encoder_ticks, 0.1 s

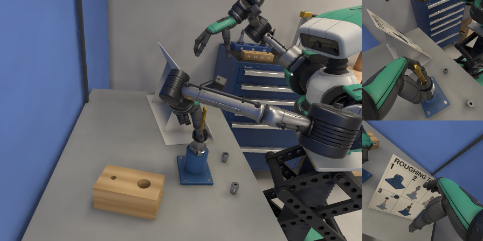R joints 129 36 -77 102 -93 92 -124, 495 -48 1150, 0 0 -100, 98 21 0, 96, tips 15 -12 123, 21 106 124, 4 106 125, -13 107 122, -28 104 102. L joints 123 50 -110 69 145 -96 -58, 511 253 996, -39 -1 -92, -8 100 2, 41, tips 16 -16 125, 24 -71 125, 6 -73 125, -10 -43 56, -22 -42 51. Torso joints 177. Base. Camera 552 892 1392, 3 -87 -50, -99 -9 11
3517,2453,1176,3213,989,3100,638,96,15,-12,123,21,106,124,4,106,125,-13,107,122,-28,104,102,3450,2615,801,2827,3700,956,1386,41,16,-16,125,24,-71,125,6,-73,125,-10,-43,56,-22,-42,51,177,0,0,2048

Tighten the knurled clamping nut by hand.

3517,2453,1177,3214,990,3101,638,96,15,-12,123,21,106,124,4,106,125,-13,107,122,-28,104,102,3505,2750,780,2996,3649,1153,1627,45,16,-14,125,24,-73,125,6,-75,125,-10,-43,56,-21,-42,51,177,0,0,2048
